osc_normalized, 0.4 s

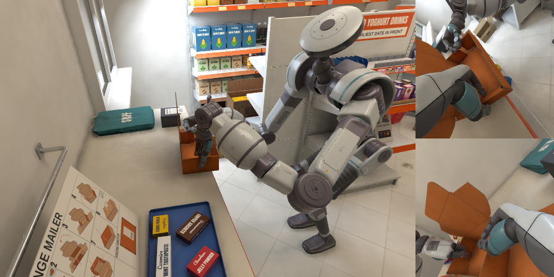R 747 -115 873, 6 99 -11, 100 -7 -7, 0, tips 26 46 152, 25 67 153, 9 54 91. L 764 113 842, 25 32 -91, 0 94 33, 11, tips 22 -37 152, 23 -83 154, 9 -54 84. Base. Camera 915 1000 1509, -18 -84 -52, -97 23 -3

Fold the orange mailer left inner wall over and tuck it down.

[0.000, 0.000, 0.000, 0.000, 0.000, 0.000, 0.97, 0.000, 0.000, 0.000, 0.000, 0.000, 0.000, 0.000, 0.000, 0.000, -0.001, 0.022, -0.001, 0.025, -0.014, 0.011, 1.00, -0.005, -0.019, -0.003, 0.000, 0.019, -0.007, 0.000, 0.000, 0.000, 0.000, 0.000, 0.000]
